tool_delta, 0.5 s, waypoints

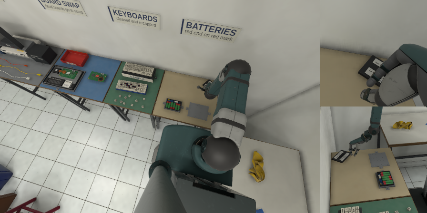R 378 965 557, -20 94 28, 69 -7 72, 0, tips 16 36 124, 16 58 125, 6 44 74. Camera 1040, 0 93 37, 100 0 0

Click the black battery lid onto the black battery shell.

R460600522496501514516t499489500i499510500m500500500
